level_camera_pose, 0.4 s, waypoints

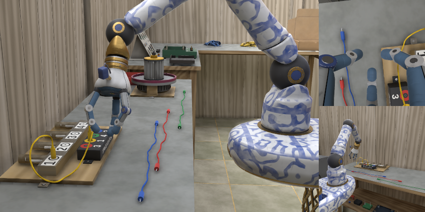R -125 300 908, -10 88 -46, -77 22 59, 36, tips 0 -26 147, 23 13 147, -23 13 147. Base. Camera 441, 0 26 97, 100 0 0
R469575477490588454423522559036t500500500i500500500m500500500 B500500500

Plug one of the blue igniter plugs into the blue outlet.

R479579467494584446462548579039i502501500m499501500
